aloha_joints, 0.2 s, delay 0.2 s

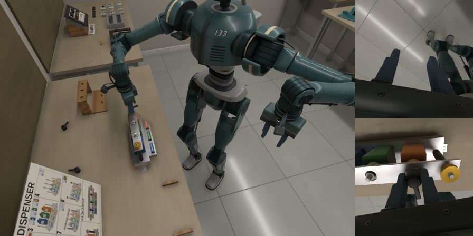R joints 62 40 -67 105 72 -99 81, 437 -167 983, -2 1 -100, -37 -93 -1, 23. L joints 119 104 -102 132 -84 107 -150, 258 409 1110, 0 0 -100, -1 -100 0, 46. Torso joints 485. Base. Camera 771 486 1687, -47 -48 -74, -70 71 -2
[2.082, 1.815, -1.781, 2.308, -1.458, 1.867, -2.623, 0.41, 1.079, 0.700, -1.167, 1.830, 1.253, -1.726, 1.406, 0.21, 0.485, 0.000, 0.000, 0.000]

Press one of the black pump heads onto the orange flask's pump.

[2.082, 1.807, -1.780, 2.302, -1.455, 1.868, -2.621, 0.41, 1.046, 0.693, -1.161, 1.814, 1.231, -1.710, 1.548, 0.14, 0.484, 0.000, 0.000, 0.000]
